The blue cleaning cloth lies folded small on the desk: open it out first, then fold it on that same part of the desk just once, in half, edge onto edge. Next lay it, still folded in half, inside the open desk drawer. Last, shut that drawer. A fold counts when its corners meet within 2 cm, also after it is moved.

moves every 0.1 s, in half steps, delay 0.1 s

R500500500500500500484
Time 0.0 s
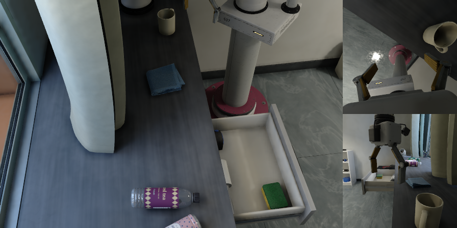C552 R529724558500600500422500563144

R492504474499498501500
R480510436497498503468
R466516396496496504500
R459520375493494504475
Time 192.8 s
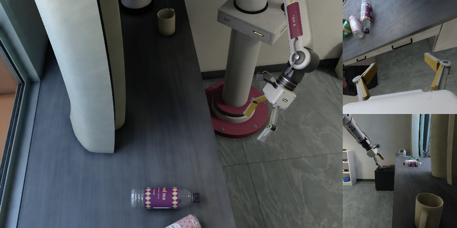C552 R566739421449578464488536593144

done
